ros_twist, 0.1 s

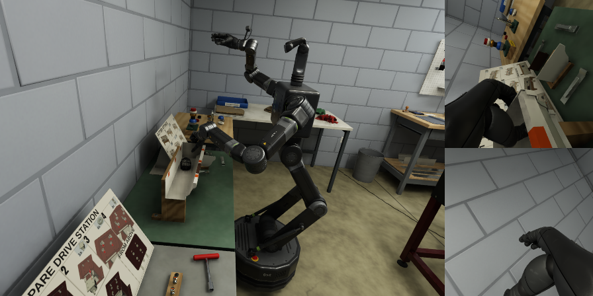R 452 -295 776, 94 30 -15, 34 -87 35, 96, tips 15 -12 123, 21 106 124, 4 106 125, -13 107 122, -28 104 102. L 513 73 201, 49 -9 -86, 2 100 -9, 23, tips 15 -28 124, 24 -66 126, 6 -66 126, -10 -41 63, -22 -40 56. Base. Camera 372 1330 772, -1 -92 -40, -100 -2 9

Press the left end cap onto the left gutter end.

right_twist: {linear: {x: 0.000, y: 0.000, z: 0.000}, angular: {x: 0.00, y: 0.00, z: 0.00}}
right_gripper: {position: 0.096}
right_thumb: {thumb_x: 0.000, thumb_y: 0.000, thumb_z: 0.000}
right_index: {index_x: 0.000, index_y: 0.000, index_z: 0.000}
right_middle: {middle_x: 0.000, middle_y: 0.000, middle_z: 0.000}
right_ring: {ring_x: 0.000, ring_y: 0.000, ring_z: 0.000}
right_little: {little_x: 0.000, little_y: 0.000, little_z: 0.000}
left_twist: {linear: {x: -0.027, y: -0.005, z: 0.098}, angular: {x: 0.00, y: 0.00, z: 0.00}}
left_gripper: {position: 0.023}
left_thumb: {thumb_x: -0.002, thumb_y: -0.008, thumb_z: 0.010}
left_index: {index_x: 0.000, index_y: 0.000, index_z: 0.000}
left_middle: {middle_x: 0.000, middle_y: 0.000, middle_z: 0.000}
left_ring: {ring_x: 0.000, ring_y: 0.000, ring_z: 0.000}
left_little: {little_x: 0.000, little_y: 0.000, little_z: 0.000}
cmd_vel: {linear: {x: 0.000, y: 0.000}, angular: {z: 0.00}}
